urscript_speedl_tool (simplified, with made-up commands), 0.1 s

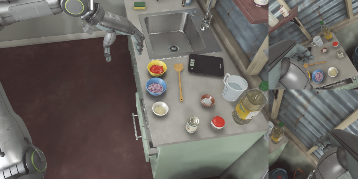R 339 416 213, 0 100 0, 93 0 36, 114, tips 18 -13 147, 25 124 148, 5 125 149, -15 125 145, -33 123 122. L -51 519 550, 2 100 -5, -95 1 -30, 94, tips 18 0 148, 25 -111 150, 5 -112 149, -15 -113 145, -33 -115 126. Camera 1300, -2 80 60, 100 3 0

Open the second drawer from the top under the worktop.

right: speedl(in_tool([0.003, 0.002, 0.000, 0.00, 0.00, 0.00]), a=5)
right: rq_move(0)
right: set_thumb([0.000, 0.000, 0.000])
right: set_index([0.000, 0.000, 0.000])
right: set_middle([0.000, 0.000, 0.000])
right: set_ring([0.000, 0.000, 0.000])
right: set_little([0.000, 0.000, 0.000])
left: speedl(in_tool([-0.065, -0.104, 0.210, 0.16, 0.25, 0.25]), a=5)
left: rq_move(86)
left: set_thumb([0.000, -0.042, -0.002])
left: set_index([0.000, 0.033, -0.002])
left: set_middle([0.000, 0.037, 0.000])
left: set_ring([0.000, 0.033, 0.000])
left: set_little([0.001, 0.032, 0.008])
